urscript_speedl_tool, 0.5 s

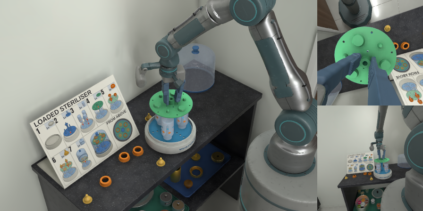R 27 1077 1285, -1 100 0, -97 -1 -22, 25. Base. Camera 2101, -1 65 76, 100 1 0

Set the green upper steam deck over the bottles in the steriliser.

speedl(in_tool([-0.001, 0.001, 0.045, 0.00, 0.00, 0.00]), a=5)
rq_move(191)
set_base([0.000, 0.000, 0.000])
